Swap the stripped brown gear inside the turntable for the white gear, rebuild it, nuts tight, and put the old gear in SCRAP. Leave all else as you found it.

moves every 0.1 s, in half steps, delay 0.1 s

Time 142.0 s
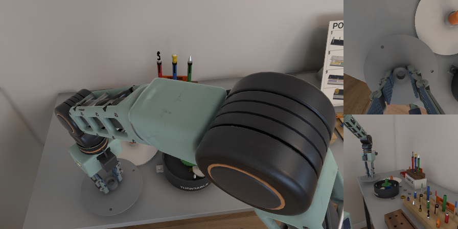C549 R457654327499600500569500573033e518544277

R585442529
R588452532
R594464534
R597474534
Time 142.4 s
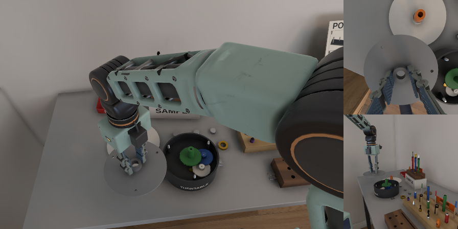C549 R475641333499600500569501573033e533536276

R601486535
R600494534
R595498533
R585502529501502498500
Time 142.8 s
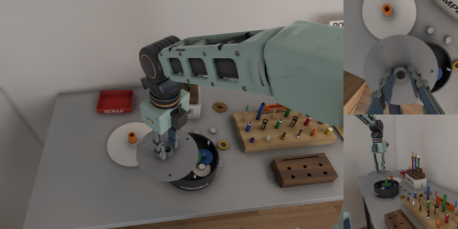C549 R497637340499600500569501573033e545533275

R560514522
R532524511
R512518505
hold
